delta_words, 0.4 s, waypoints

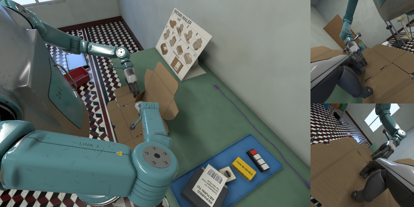R -75 649 412, 9 99 6, -44 -2 90, 51, tips 15 13 124, 21 79 125, 4 79 125. L -138 625 555, 7 95 -31, -47 31 83, 50, tips 15 -14 125, 21 -80 125, 4 -78 125. Base. Camera 1467, -2 79 61, 100 2 0

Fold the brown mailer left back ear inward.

R left 1 down 8 near 2 tipaway 0 close 4t499503501i500501500m500500500 L right 27 down 7 near 26 tipaway 13 cw 1 tipright 1 open 1t500500500i500500501m500498501 B500500500
